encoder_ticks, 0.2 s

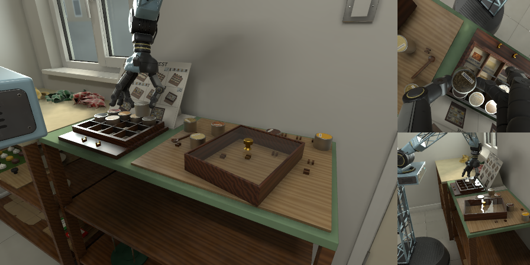R joints 14 55 54 109 -50 59 -63, 576 238 147, -19 -10 -98, -63 78 4, 48, tips 0 -36 175, 30 99 175, 0 35 177, -30 95 176. Torso joints 578. Base. Camera 94 -457 381, 69 60 -40, 66 -76 0
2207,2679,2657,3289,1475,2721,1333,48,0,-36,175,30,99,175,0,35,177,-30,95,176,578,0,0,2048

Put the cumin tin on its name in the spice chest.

2174,2708,2660,3293,1420,2729,1276,34,0,-5,164,30,99,175,0,-12,157,-30,95,176,577,0,0,2048
